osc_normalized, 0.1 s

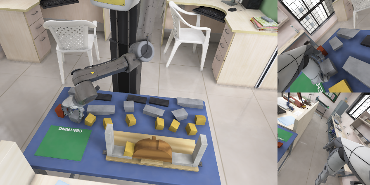R 488 -377 495, 0 0 -100, 100 0 0, 104, tips 9 -10 133, 25 112 135, 7 113 135, -11 113 131. L 630 72 40, 0 0 -100, -1 100 0, 42, tips 14 -21 134, 26 -80 136, 6 -80 135, -11 -44 65. Base. Camera 1141 606 799, -70 -27 -66, -39 92 4

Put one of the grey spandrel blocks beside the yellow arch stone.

[0.000, 0.000, 0.000, 0.000, 0.000, 0.000, -1.00, 0.000, 0.000, 0.000, 0.000, 0.000, 0.000, 0.000, 0.000, 0.000, 0.000, 0.000, 0.000, 0.001, 0.001, 0.015, 0.000, 0.000, 0.000, 0.47, 0.000, 0.000, 0.000, 0.000, 0.000, 0.000, 0.000, 0.000, 0.000, 0.000, -0.002, -0.006, 0.000, 0.000, 0.000]
